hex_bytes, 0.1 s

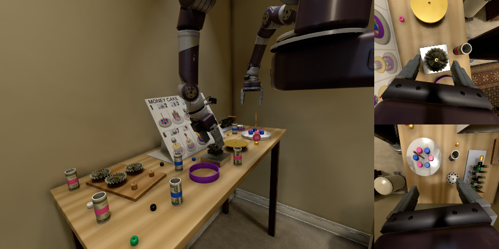R 386 111 1028, -13 97 -20, -85 0 52, 94. L 88 209 626, 38 90 22, 51 -1 -86, 76. Base. Camera 1097, -1 21 98, 100 7 0

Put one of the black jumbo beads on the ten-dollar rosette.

8008008008008008000007798017348087FF7F3307800800800
